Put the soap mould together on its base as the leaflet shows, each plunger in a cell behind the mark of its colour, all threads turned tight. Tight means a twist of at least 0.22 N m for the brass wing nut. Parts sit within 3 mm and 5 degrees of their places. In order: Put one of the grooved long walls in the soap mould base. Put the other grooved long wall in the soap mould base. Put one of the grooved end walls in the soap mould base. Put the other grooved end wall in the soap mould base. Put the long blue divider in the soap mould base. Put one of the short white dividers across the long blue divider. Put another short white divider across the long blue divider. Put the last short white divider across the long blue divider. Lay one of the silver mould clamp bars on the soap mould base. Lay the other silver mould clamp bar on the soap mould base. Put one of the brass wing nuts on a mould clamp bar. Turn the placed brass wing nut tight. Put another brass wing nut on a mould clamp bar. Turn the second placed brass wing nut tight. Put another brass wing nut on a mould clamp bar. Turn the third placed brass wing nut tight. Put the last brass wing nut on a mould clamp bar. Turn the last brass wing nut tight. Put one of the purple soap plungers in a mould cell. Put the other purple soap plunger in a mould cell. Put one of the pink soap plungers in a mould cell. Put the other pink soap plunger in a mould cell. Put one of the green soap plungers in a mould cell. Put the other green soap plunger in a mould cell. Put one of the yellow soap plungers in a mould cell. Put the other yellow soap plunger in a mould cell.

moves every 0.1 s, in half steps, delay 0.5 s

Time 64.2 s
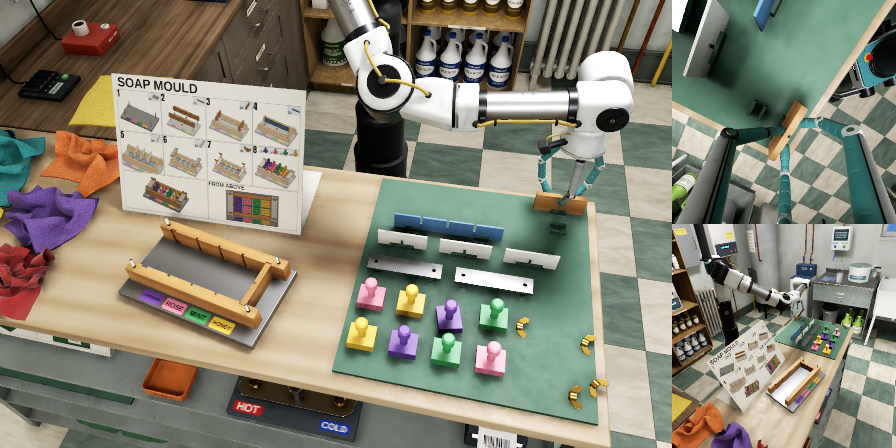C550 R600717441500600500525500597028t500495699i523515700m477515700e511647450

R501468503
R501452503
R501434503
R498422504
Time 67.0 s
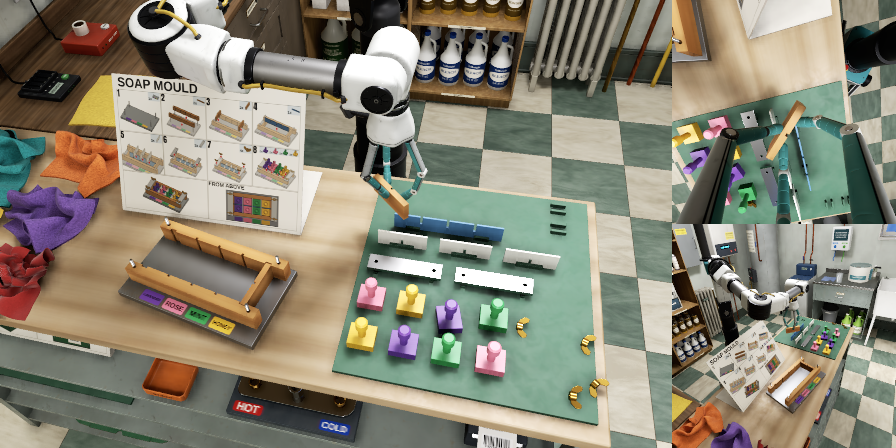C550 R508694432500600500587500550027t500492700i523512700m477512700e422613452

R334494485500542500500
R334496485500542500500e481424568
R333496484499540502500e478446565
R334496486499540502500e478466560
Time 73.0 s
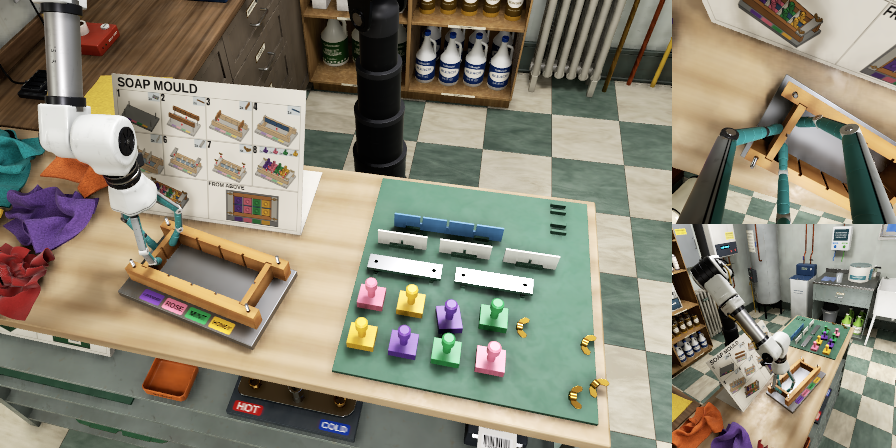C550 R395714421499600501591502458027t500492700i523512700m477512700e398574482

hold
Rt500496498i509505500m491505500
Ri508505500m492505500
Rt500496498i508505500m491505500
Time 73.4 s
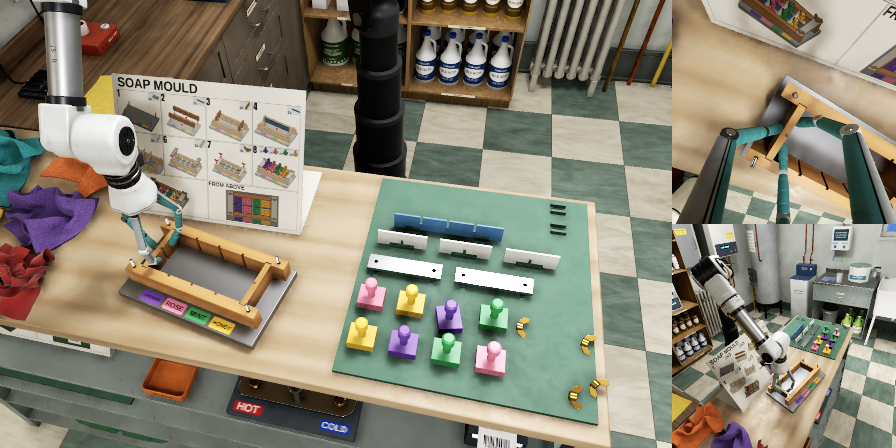C550 R395714421499600501591502458027t500492700i523512700m477512700e398574482

Rt500491501m497502500
Rt500493501i499500500m501500500
Ri497499500m503499500
Rt500500501
Rm502500500
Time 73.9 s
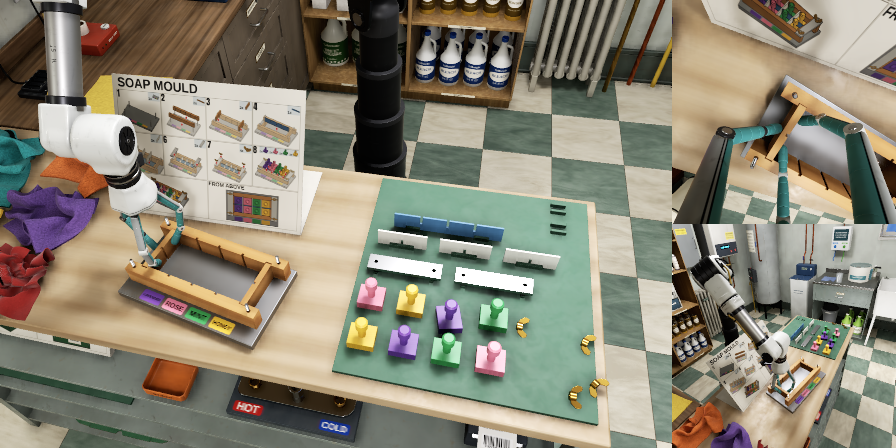C550 R395714421499600501591502458039t500489698i529516700m470515700e398574482

Rt500501500
hold
hold
R502490501
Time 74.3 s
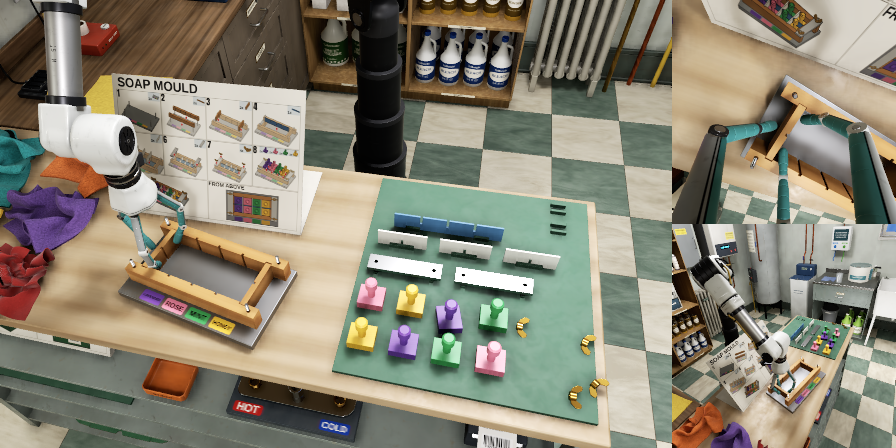C550 R395714421499600501591502458046t500481699i530517700m469517700e398574482

R502482501
R502466501
R503452503
R512438503500498500500
R524432504502492501500
R550438504503484499500
R575448504504474500500
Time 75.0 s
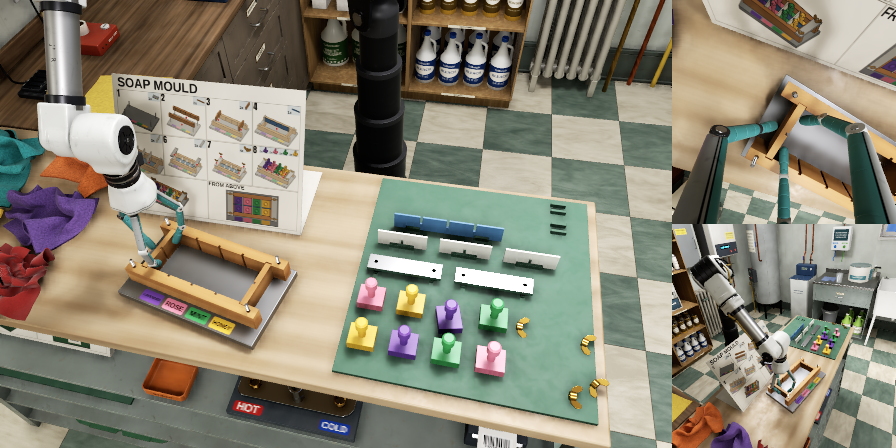C550 R395713421499600501591502458044t500482699i529517700m471517700e398574482

R608466508505464498500e506496492
R632478507506456496500
R651490509507450494500
R657494510507446494500
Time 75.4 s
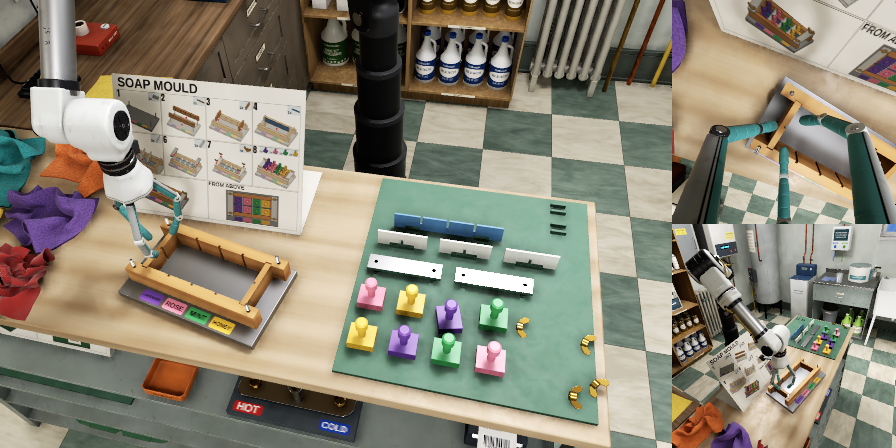C550 R396705421499600501591502459044t500482699i529517700m471517700e398568485

R662498509507444494500
R664498510507444494500
R664498510507444494500
R662498509508444492500
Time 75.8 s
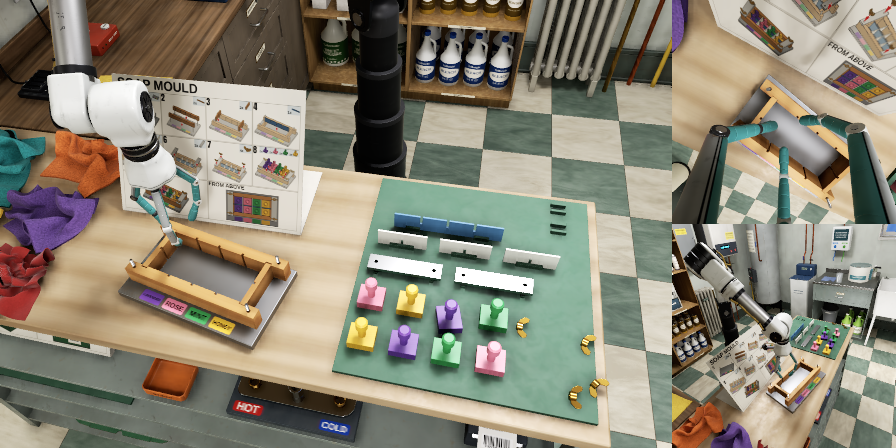C550 R410699422499600503597502475044t500482699i529517700m471517700e400564485

R664498510506444492500
R662498509506444492500
R663498512506444492500
R663498512506444492500
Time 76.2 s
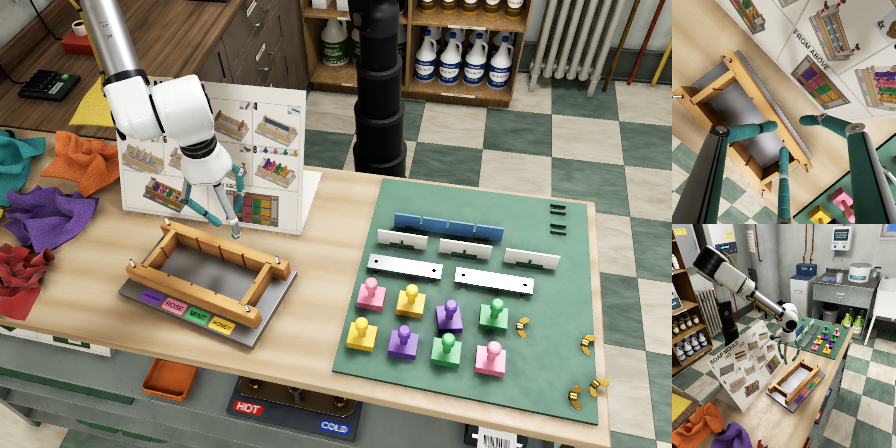C550 R436699423500600507600499505044t500482699i529517700m471517700e402568479

R663498512505446489500
R664498510505446489500
R662496509505446489500e578628436
R664496510503444488500e593624438
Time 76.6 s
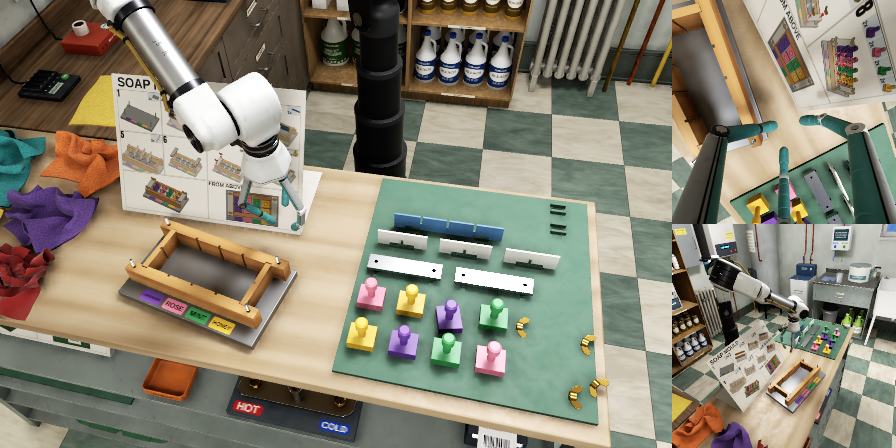C550 R461699424501599511594495535044t500482699i529517700m471517700e405579469

R663496512503444488500e607610440
R663498512503444488500
R658500512503448488500
R649504513503450488500
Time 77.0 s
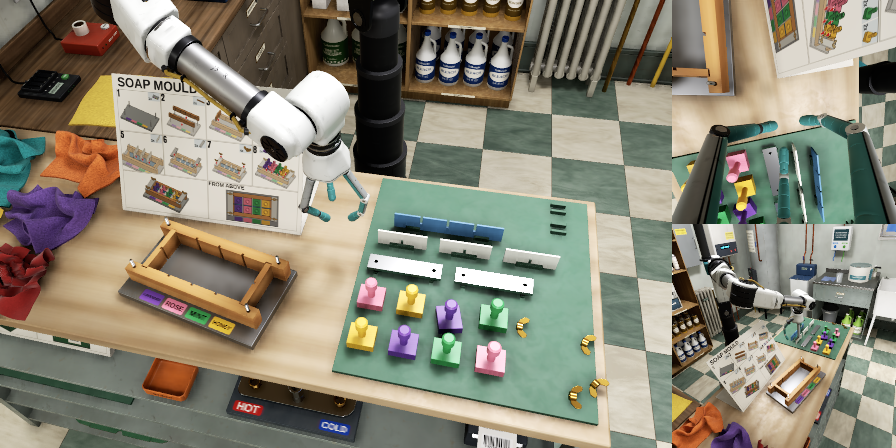C550 R487699426503599515578489561044t500482699i529517700m471517700e412599459

R629514510502458490500
R603524510502464490500
R571532507501476494500
R543536506500484496500
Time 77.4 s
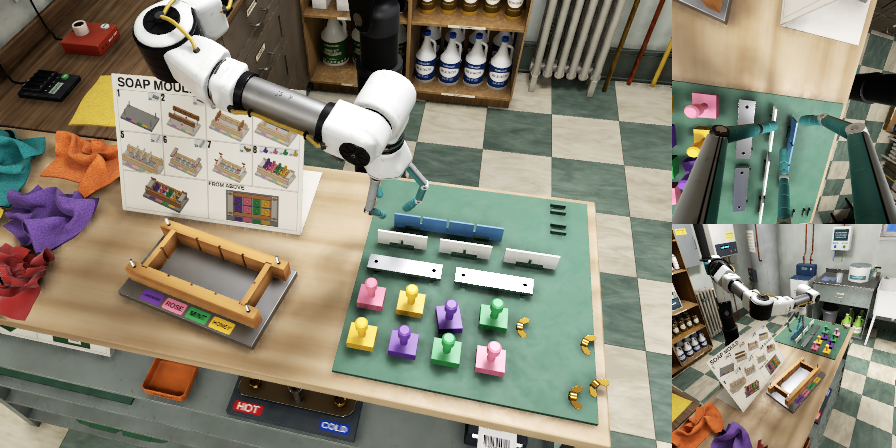C550 R513699427504598518555482582044t500482699i529517700m471517700e429619448

R522532505
R509526504
hold
hold
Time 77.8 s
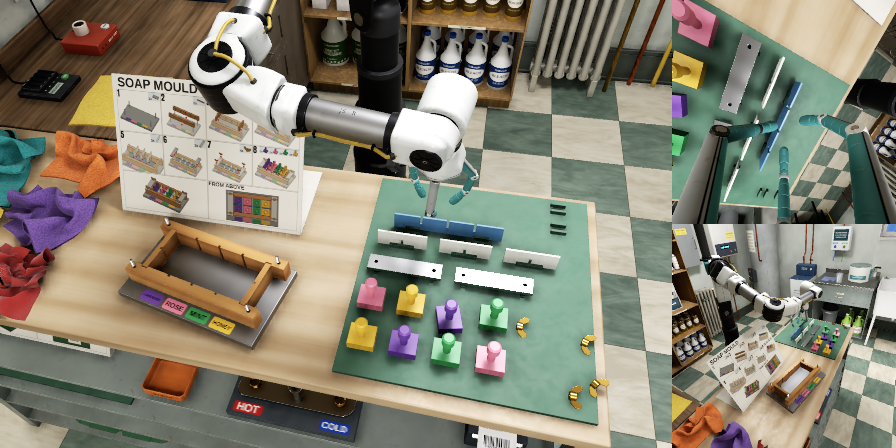C550 R535701428505598522532478592044t500482699i529517700m471517700e447630442

hold
hold
hold
hold
